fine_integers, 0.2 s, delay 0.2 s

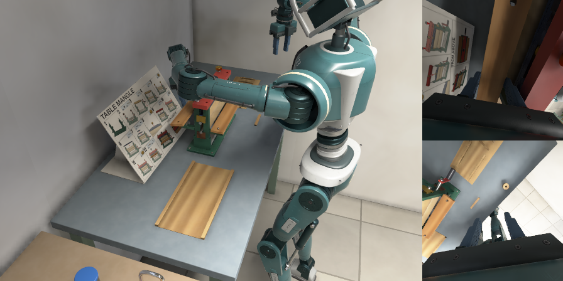R 335 -288 307, 0 0 -100, -35 -94 0, 50. L 518 116 182, -22 -5 -97, -94 -25 22, 51. Base. Camera -259 1109 952, 45 -66 -61, -83 -56 0
33461,-28831,30674,-30902,5589,18,5028,51849,11553,18225,23430,-18038,-2081,5131,0,0,0

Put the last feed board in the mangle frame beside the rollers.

33444,-28815,30685,-30901,5590,14,5028,51850,11558,17224,23404,-18007,-2065,4031,2,-1,4
